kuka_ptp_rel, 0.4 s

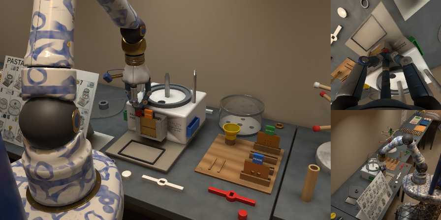R joints -10 25 -20 115 13 41 -24, 467 -43 155, 1 1 -100, 99 11 1, 0, tips 0 -7 147, 6 4 147, -6 3 147. Torso joints 572. Base. Camera -427 -347 654, 85 20 -48, 22 -97 -2

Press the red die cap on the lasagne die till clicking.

PTP_REL {A1 -0.01, A2 -0.33, A3 -0.10, A4 -0.08, A5 -0.19, A6 0.38, A7 0.08}
GRIP(41.9)
SET_thumb({thumb_x 0.0, thumb_y 19.4, thumb_z -16.4})
SET_index({index_x -22.3, index_y -12.9, index_z -26.4})
SET_middle({middle_x 22.1, middle_y -13.0, middle_z -26.4})
SET_torso({t1 -0.8})
